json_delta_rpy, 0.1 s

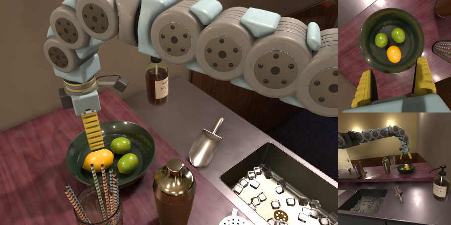R 618 454 221, 0 1 -100, -97 26 0, 92. Base. Camera 120 615 703, 59 -47 -65, -62 -78 0

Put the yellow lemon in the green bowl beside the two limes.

{}
